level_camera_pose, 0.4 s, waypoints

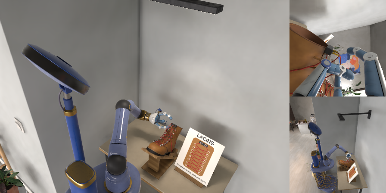R 195 1088 1234, 87 -8 -48, -36 -76 -54, 51, tips 0 29 102, 31 17 146, -31 18 147. Base. Camera 2174, 1 57 82, 100 -2 0
R549772559587492452464424446051t500500500i500500500m500500500 B500500500

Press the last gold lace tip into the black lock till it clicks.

R540771562587492452464424446051m501500500
